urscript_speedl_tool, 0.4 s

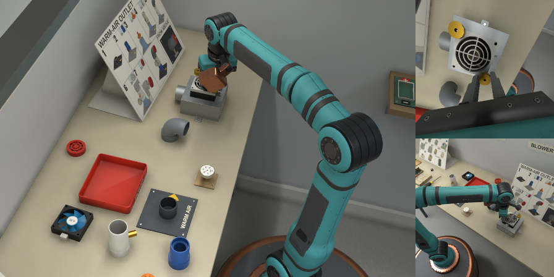R 118 1209 1416, 0 100 1, 95 0 30, 25. Camera 1326, 6 71 70, 100 -8 0

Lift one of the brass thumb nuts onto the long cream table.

speedl(in_tool([-0.025, -0.006, -0.061, 0.00, -0.01, 1.57]), a=5)
rq_move(254)
